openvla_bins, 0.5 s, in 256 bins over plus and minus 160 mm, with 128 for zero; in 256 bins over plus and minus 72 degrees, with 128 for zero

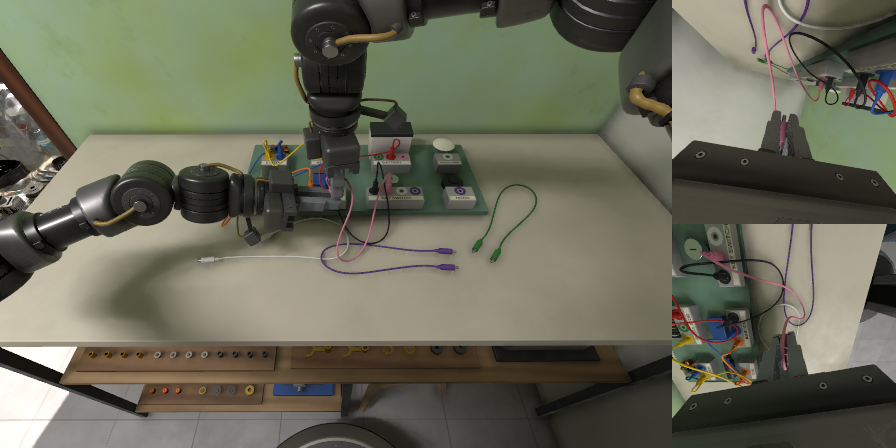R 0 -63 536, 1 64 77, 21 75 -62, 11. L -7 -43 557, 94 2 33, -20 -75 63, 11. Base. Camera 536, 0 -64 -77

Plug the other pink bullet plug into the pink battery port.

128 128 128 128 128 128 0 128 128 128 128 128 128 57 128 128 128
